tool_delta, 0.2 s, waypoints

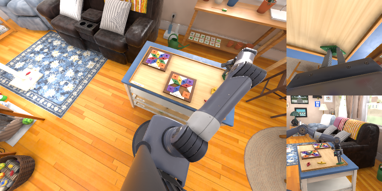R 689 660 484, 20 98 4, -27 1 96, 18. Base. Head 25 66. Camera 694, 0 91 41, 100 0 0

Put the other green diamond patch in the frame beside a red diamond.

R500500500500500500482 B500500500 E500499
